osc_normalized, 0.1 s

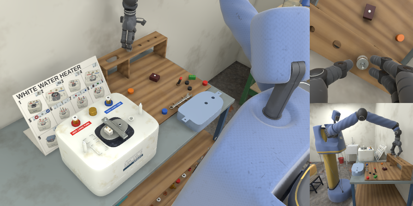R 994 -348 205, 0 0 -100, -54 84 0, 36, tips 0 -30 177, 15 28 178, -15 28 178. Base. Camera -84 528 1113, 50 -52 -70, -67 -74 7

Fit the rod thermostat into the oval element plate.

[0.002, 0.001, -0.002, 0.000, 0.000, 0.000, 0.53, 0.000, 0.000, 0.000, 0.000, 0.000, 0.000, 0.000, 0.000, 0.000, 0.000, 0.000, 0.000]
